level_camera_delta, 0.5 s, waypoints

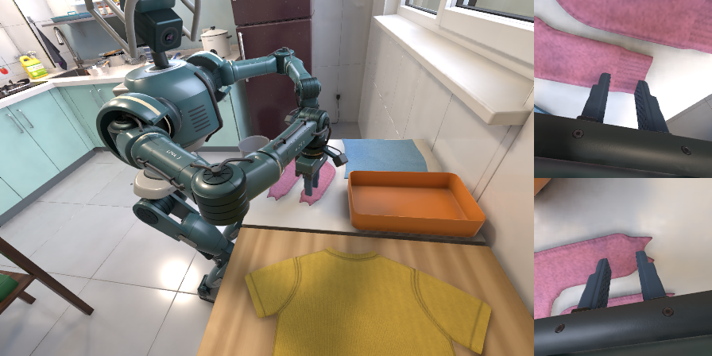R 77 470 531, -2 100 0, -55 -1 -84, 31. L 99 468 762, -1 100 1, -39 -1 92, 30. Base. Camera 1269, -7 62 78, 99 12 0

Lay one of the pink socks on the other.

R497532501 L498532502500500500500 B500500500
